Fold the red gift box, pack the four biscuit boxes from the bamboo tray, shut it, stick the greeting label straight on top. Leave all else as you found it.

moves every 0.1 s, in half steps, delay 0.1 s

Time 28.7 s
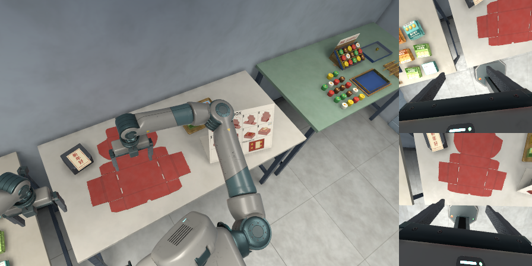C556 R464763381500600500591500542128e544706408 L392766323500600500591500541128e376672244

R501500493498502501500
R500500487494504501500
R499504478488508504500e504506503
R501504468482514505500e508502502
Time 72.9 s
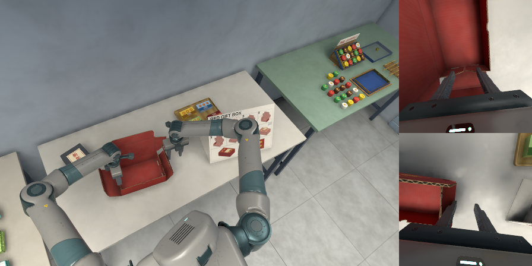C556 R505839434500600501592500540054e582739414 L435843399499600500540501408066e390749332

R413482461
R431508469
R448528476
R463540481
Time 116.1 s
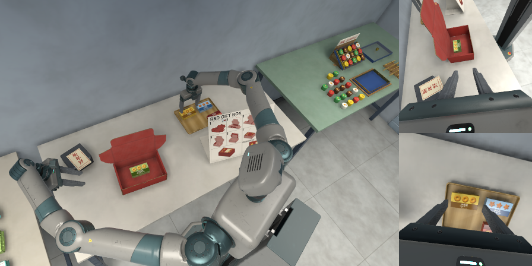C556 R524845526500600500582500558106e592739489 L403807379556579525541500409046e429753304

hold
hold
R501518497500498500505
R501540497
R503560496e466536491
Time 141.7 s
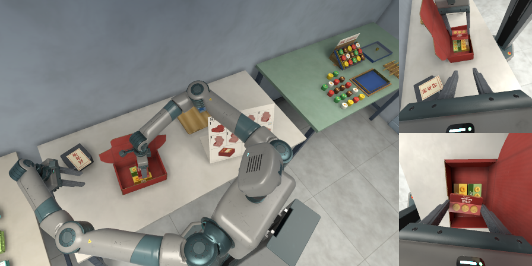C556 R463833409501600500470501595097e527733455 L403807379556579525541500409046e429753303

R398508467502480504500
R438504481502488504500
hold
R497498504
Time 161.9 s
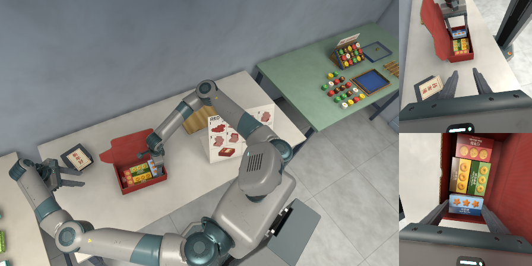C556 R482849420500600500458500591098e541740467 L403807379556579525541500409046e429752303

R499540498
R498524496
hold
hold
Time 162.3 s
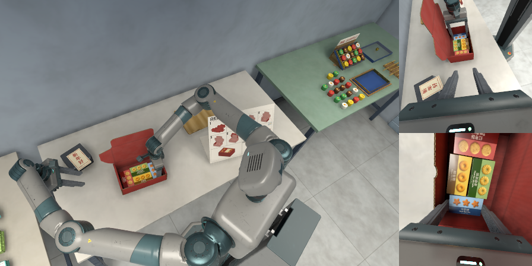C556 R481856420500600500458500591098e540746465 L403807379556579525541500409046e429752303

hold
hold
R503498501
hold
hold
R503498501500500500508
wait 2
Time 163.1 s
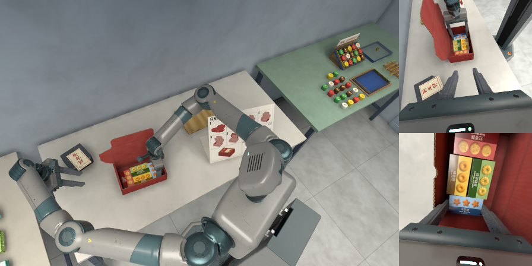C556 R481856420500600500458500591106e540746465 L403807379556579525541500409046e429752303

hold
R502496499
R502466499
R502424499e504446512
R503384501
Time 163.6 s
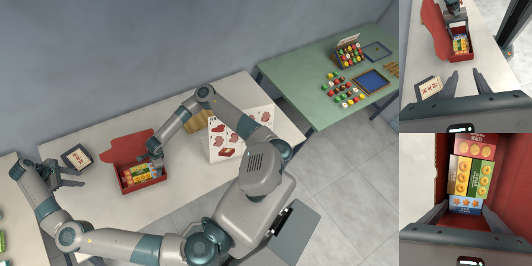C556 R481854420500600500458500591106e540745465 L403807379556579525541500409046e429752303

R503368501
R504396500
R504440498
R504480500
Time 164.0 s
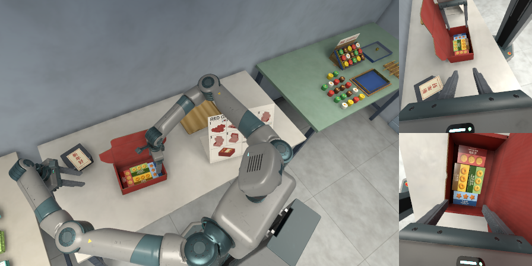C556 R481834420499600500458500591106e542731468 L403807378556579525541500409046e429753303

hold
hold
hold
B500504497
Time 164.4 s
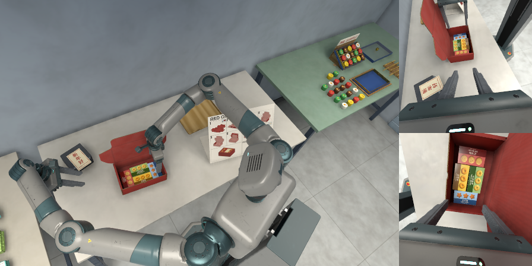C556 R481833420500600500458500591106e542730468 L403807379556579525541500409046e429753303

B499512489
B498524479
B496536469
B496547461
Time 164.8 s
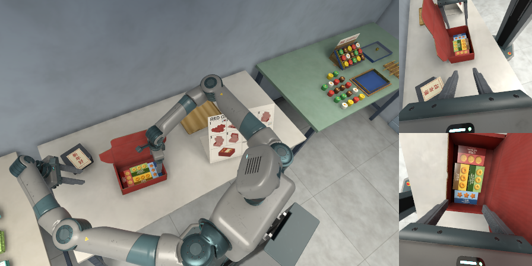C556 R482833419500600500462500592106e544730466 L402806381557579523537500407046e425753304

B496555454
B496561448
B496565443
B496568441
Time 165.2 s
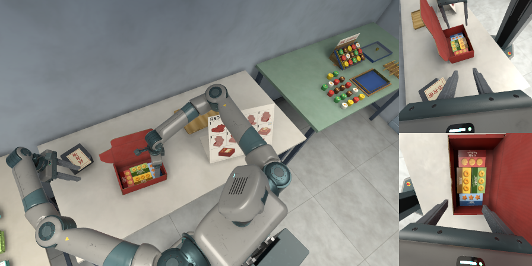C556 R482833412500600500477500597106e551731448 L397807387560579514522500403046e408753308

B496569441
B496567443
B496562447
B496555452
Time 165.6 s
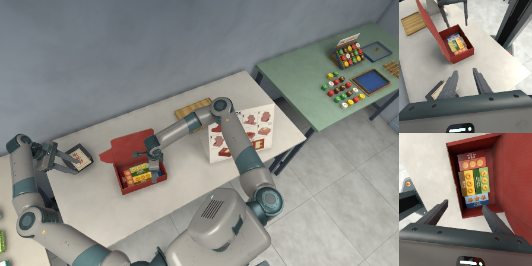C556 R481833406500600500491500600106e554731434 L393807393561579505508500400046e395753313

B496547459
B497538467
B498527477
B499514487
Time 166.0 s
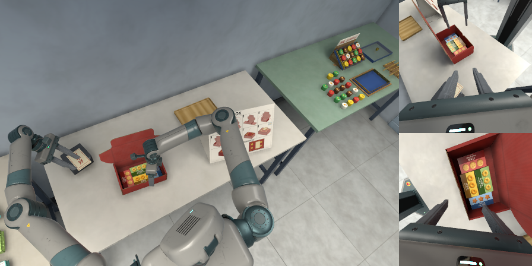C556 R480833401500600500502500600106e556731420 L392807399562579498497500400046e383753319

hold
hold
hold
hold
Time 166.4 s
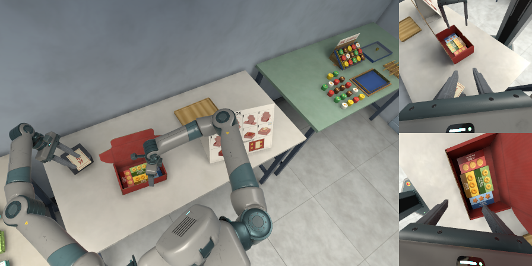C556 R481833401500600500503500600106e557731418 L392807400561579497495500400046e381753321

hold
R519470522500486500460 L501498497500500500490
R542440548500474500460 L507498501500498500500
R559414568500464500460 L523500508500488500500
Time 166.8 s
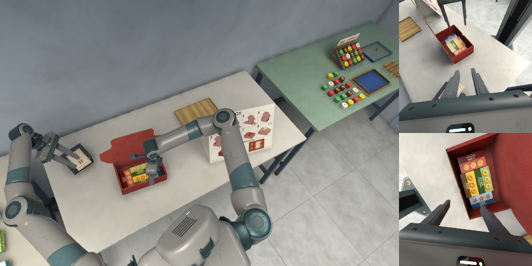C556 R482831403500600500499500600079e557730418 L391807399562579498496500400036e381753321

R563410571500460500470 L541506517500474500500
R560410570500460500500 L551510523500464500500
R557410572500460500500e567452498 L552510524500460500500
R553414576500462500500e559456495 L551512527500458500500
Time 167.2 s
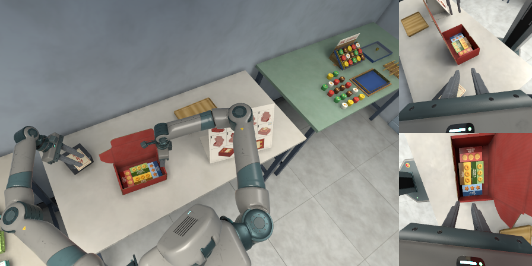C556 R492816415500600500477500597036e571721419 L398808403561579506510500401036e379756316

R540422583500466500500 L551512527500458500500
R512446594500476500500 L552512529502458499500
R479468604502486499500 L548510526501462497500
R455490611e428516502 L533506519501474497500
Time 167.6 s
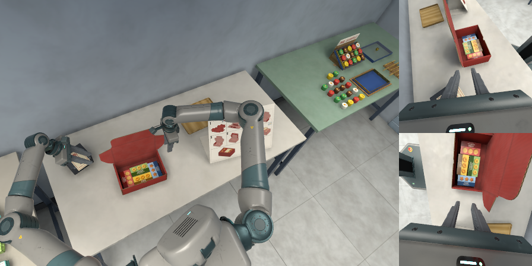C556 R497804430499600500459500591036e579715418 L406811408557579521534500406036e376761309

R446498606e414520501
R460498574 L505498502
R479498536
hold
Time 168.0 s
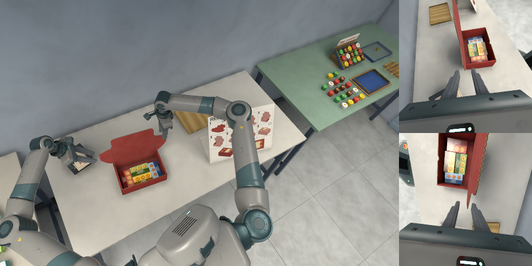C556 R489804446500600499458501591036e568717418 L409812410556579526542500409036e376763307

hold
hold
R502500499500500500500
hold
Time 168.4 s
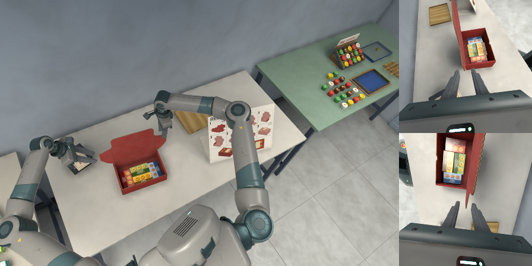C556 R488804447500600500458500591036e567717418 L409811409556579526542500409036e376763306

hold
L503498501
hold
hold
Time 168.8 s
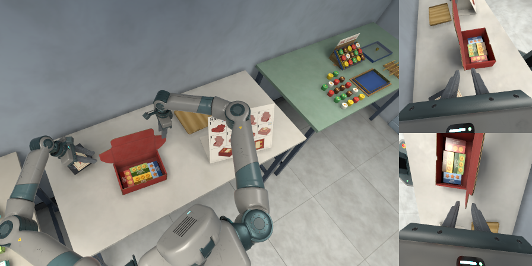C556 R488804447500600500458500591036e567718418 L409812410556579526542500409036e376763307

L504498498
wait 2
R504520498 L518520504
R502544499501500502500 L533542511503498501500
R502566499 L549564519e522530520
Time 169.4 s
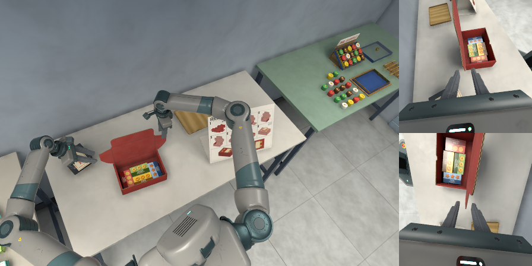C556 R488805447500600500458500591036e567719418 L410813410556579526542500409036e377764307

R502566499 L547564520
R503546496 L533544514
R503522496
R501504497503500501500 L506502499
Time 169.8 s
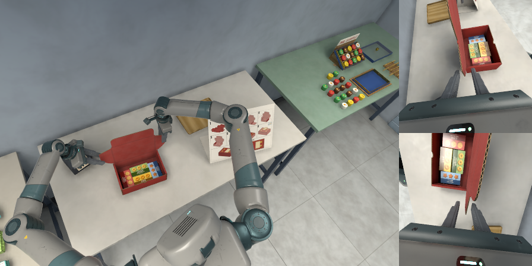C556 R488815447500600500458500591036e566724419 L417823413556579527542501409036e379768309

L503496496501500502500
hold
hold
hold
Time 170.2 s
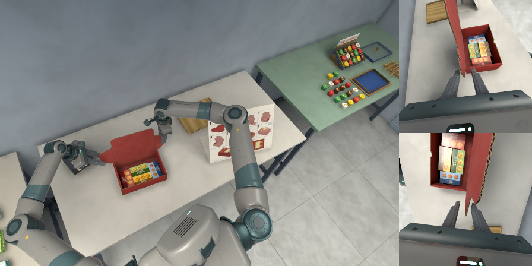C556 R488816447499600501458499591036e567725419 L417823413555579527542501409036e379768309

hold
R504496498 L502498499
hold
hold
hold
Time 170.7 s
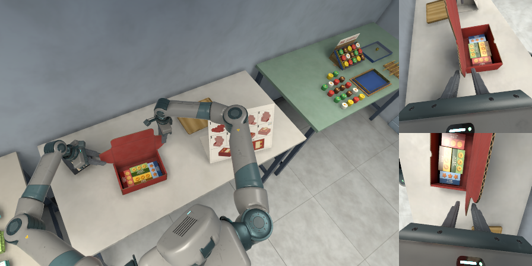C556 R488816447499600501458499591036e567725419 L417823413555579527542501409036e380768309

R502498499500500500464 L502498499500500500464
hold
hold
hold
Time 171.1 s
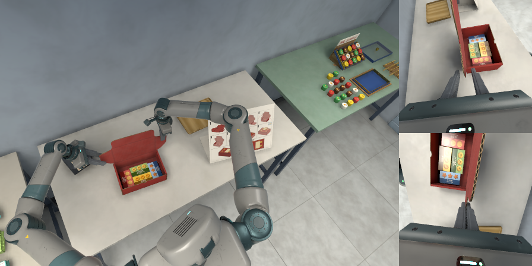C556 R488816447499600501458499591002e567725419 L417823414555579527542501409036e380768309

hold
hold
hold
hold
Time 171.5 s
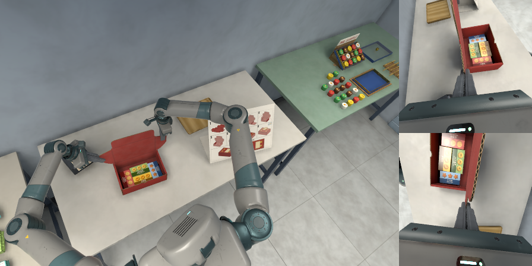C556 R488816447500600501458499591002e567725419 L417823414555579527542501409002e380768309

R503498496500502500500 L503496496500498500500
R505500493500516500500 L505496493500484500500
R507500487500532500500e497494499 L509496486500468500500
R507500483500544500500 L511496483500456500500
R507500480500548500500 L515498481500452500500
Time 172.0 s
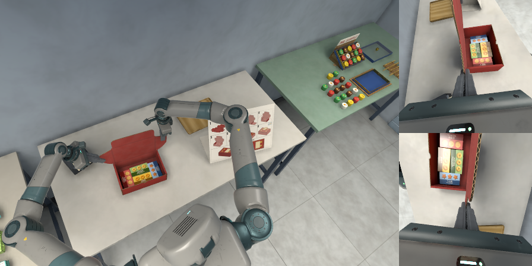C556 R489816446500600501465499594002e567724419 L417823413553579531549501413002e378769306

R505498479500550500500 L516498483499452498500
R505498479500550500500 L517498484499452498500
R503500480500550500500 L517498484499452498500
R501500481500548500500 L517498486500452500500
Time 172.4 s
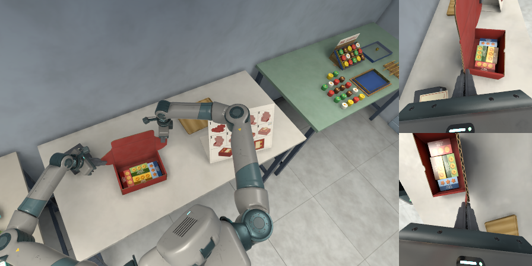C556 R489816443499600501493499600002e568723419 L420823410542579545572501430002e374770296

R501500481500548500500e495494498 L518498488499452498500
R499498482500550500500e490492499 L518498488499452498500
R498498480500550500500e490492499 L519500490499452498500
R497498481500550500500e488500499 L519500490499450498500
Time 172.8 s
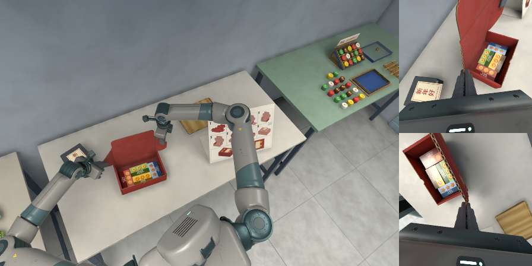C556 R489816440499600501525499597002e568721419 L423823408526578557590502457002e373772290

R497500481501550502500e493498499 L520500491500450500500
R497500481502550504500e493494499 L522500490502450499500
R496500480504550503500e495492498 L523502492503452501500
R496502480505548504500 L521502493504452500500
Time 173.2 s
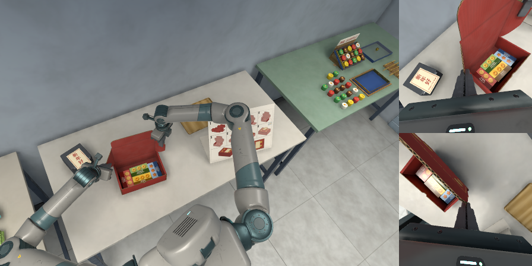C556 R488816437499600502548499587002e568720418 L426823407511577562598502481002e376777291

R496502480506548506500 L521502493507452501500
R496504480508548507500 L521502493507452501500
R495504478509548509500 L522504495510452501500
R495506478510548510500 L522506495512452501500
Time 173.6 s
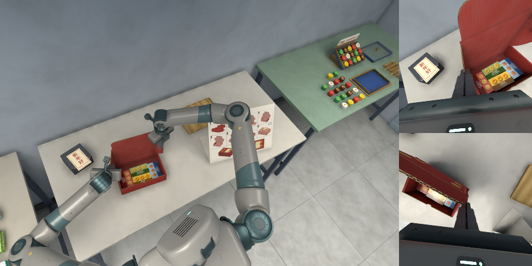C556 R486816433497600507573497568002e568718418 L430824406489574567599502513002e385789297

R495506478511548512500 L522506495514454501500
R497508477512546514500e497494499 L522508495516456500500
R499510478517540516500e502492499 L520510491520460503500
R505514475523532517500 L518514488525468505500
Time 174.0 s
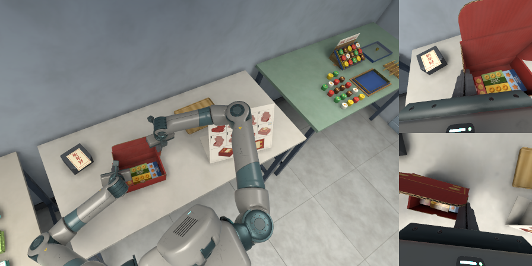C556 R485817430494599514587499548002e568717418 L433825406473568568593501536002e393797300

R510520472531518520500 L513518482533480510500e535548472
R517526468537508519500 L509522479537492514500e518542449
R520532469543500520500 L506526477540500519500e511538437
R520536469544498519500 L504530478542502523500e512538434
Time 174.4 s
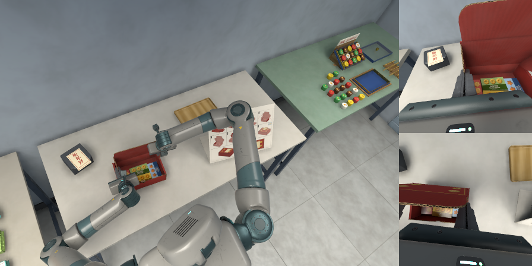C556 R486820426486594530593502537002e569717418 L436828404461554575588498548002e400806297

R520538473546496518500 L503532480544502522500
R516538475543498517500 L502532483541502521500
R511526483530500513500 L502522487528500514500
R509516491
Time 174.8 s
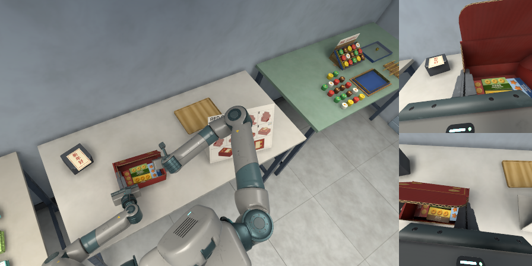C556 R488826421475581553592501540002e569728419 L437833401457528586589497545002e402812286

hold
hold
hold
L499498498500500500500
R504500500500500500540
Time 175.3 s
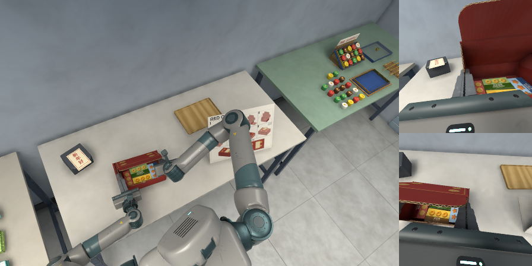C556 R489828420473576558592502540002e568732419 L437835400457521588589498545002e404814283

R504500500500500500540
R502500499500500500540
R501498497500500500516
L502498499
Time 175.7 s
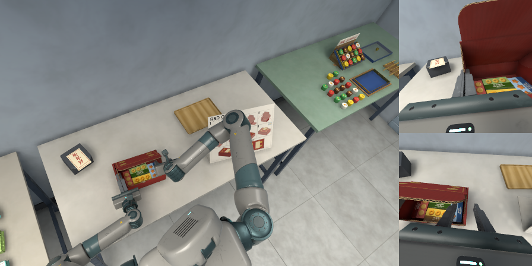C556 R489828420473577558592502540057e569732419 L437835400456521587589498545002e404814283

hold
R504492495
R516464475501498497500 L502498499502500499500
R534434457500494496500e521454500
R552432465501482488500e550444500
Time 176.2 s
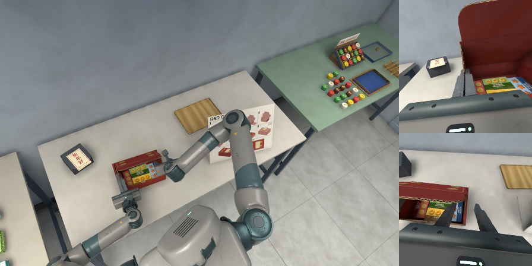C556 R490827419473577558592502540057e569732419 L437835400456521587589498545002e404814283

R566450492504470482500e583454498
R572470516504462478500e605468493
R566476526505460475500e609474491
R546462527504460473500e586460487
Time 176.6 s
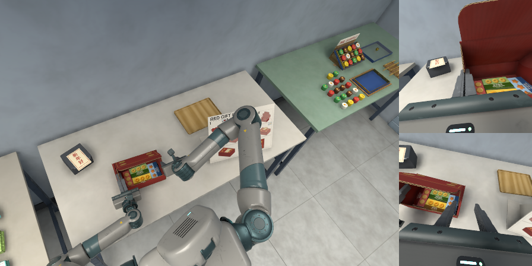C556 R501817417471578555583492555057e586722419 L437835400456521587589498545002e404814283

R526450522504458473500e560450486
R504432520504458473500e543440486
R494426519505458475500e525428484
R489424517505458475500
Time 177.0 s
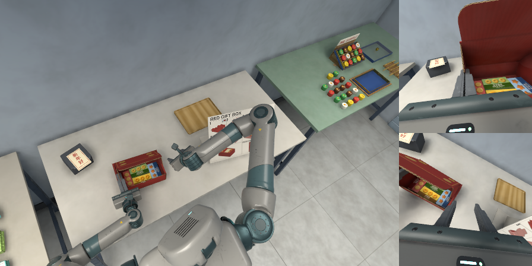C556 R505809421471582549564479573057e595713416 L437835400456521587589498545002e404814283

R488426516505460475500
R476436511504460473500
R462448502504460473500
R444466494504458473500
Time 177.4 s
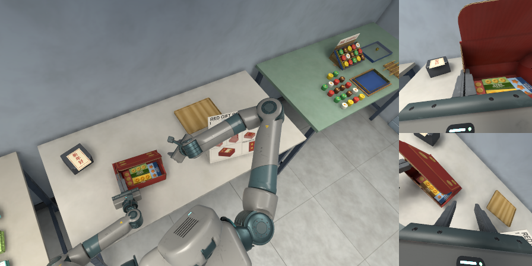C556 R502797424472585544541469586057e593699413 L437835400456521587589498545002e404814283

R432478487504458473500e410448494
R423486485504458473500e400454492
R423488483505460475500e397460490
R422488481503460476500e399466486
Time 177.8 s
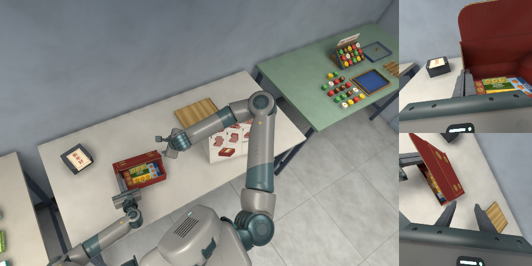C556 R491794422475588540513462592057e577690411 L437835400456521587589498545002e404814283

R423488480503460476500
R425492479503458476500
R427498478505458475500
R429508474505458475500
